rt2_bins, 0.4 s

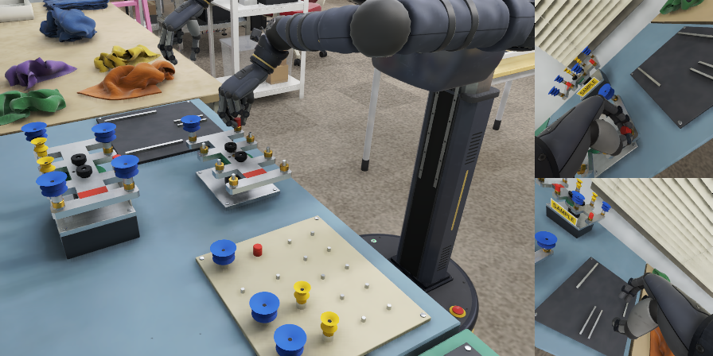R 535 -348 184, 0 0 -100, 100 0 0, 37, tips 15 21 124, 24 72 125, 6 73 125, -10 40 66, -21 39 59. L 500 -115 92, 1 0 -100, -100 8 -1, 6, tips 15 -33 124, 24 -53 125, 7 -55 123, -10 -43 56, -22 -42 51. Base. Camera 934 791 547, -42 -74 -52, -87 49 1

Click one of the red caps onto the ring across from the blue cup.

0 128 128 128 128 128 128 157 128 128 128 128 128 128 128 128 128 128 128 128 128 128 128 129 129 137 128 126 128 235 126 150 136 130 121 131 129 118 132 128 128 128 128 128 128 128 128 128
